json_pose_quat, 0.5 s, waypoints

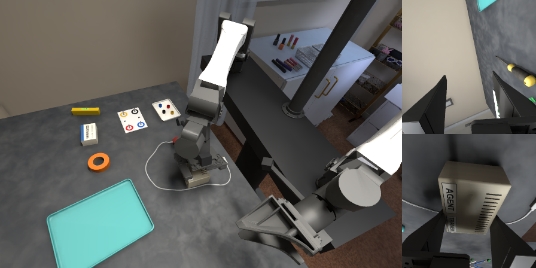R 396 99 31, 0 34 -94, -100 0 0, 70. L 402 331 195, 95 12 -29, -30 9 -95, 75. Camera 569 392 601, -33 -56 -76, -92 37 13
{"right": {"position": [0.396, 0.099, 0.031], "rotation": [0.121, -0.695, 0.698, 0.123], "gripper": 0.070}, "left": {"position": [0.402, 0.331, 0.195], "rotation": [0.473, -0.567, 0.568, -0.364], "gripper": 0.075}}

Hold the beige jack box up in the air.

{"right": {"position": [0.410, 0.079, 0.078], "rotation": [0.111, -0.525, 0.827, 0.167], "gripper": 0.060}, "left": {"position": [0.364, 0.184, 0.176], "rotation": [0.393, -0.421, 0.675, -0.461], "gripper": 0.072}}
